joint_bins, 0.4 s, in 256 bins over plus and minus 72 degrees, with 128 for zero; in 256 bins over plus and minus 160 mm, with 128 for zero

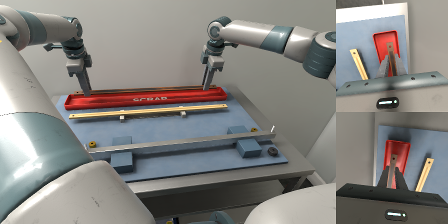R joints 102 6 -101 52 98 -81 -49, 808 -27 73, 19 2 -98, -98 -8 -19, 21. L joints -61 139 43 62 120 -67 -76, 769 482 73, 19 0 -98, 98 7 19, 21. Torso joints 568. Base. Camera 35 223 479, 81 -9 -58, -8 -100 3

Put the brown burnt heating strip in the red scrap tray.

128 128 128 128 128 128 128 0 128 128 128 127 128 128 128 0 128 128 128 128
